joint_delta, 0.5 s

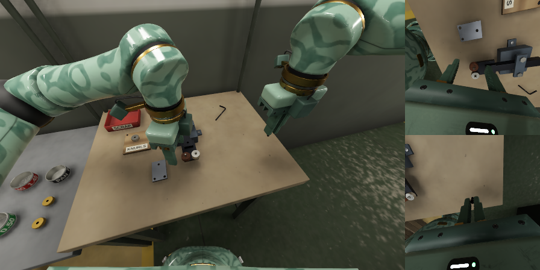R joints 134 45 -107 120 -99 102 -157, 426 -179 132, 0 0 -100, 27 -96 0, 8. L joints 99 25 -73 121 -132 133 -50, 384 69 98, -1 1 -100, 99 -14 -1, 59. Torso joints 240. Base. Camera 186 0 390, 65 0 -76, 0 -100 0

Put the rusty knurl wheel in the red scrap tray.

R502500501500501501499492 L494457503467474515723500 T499 B500500500
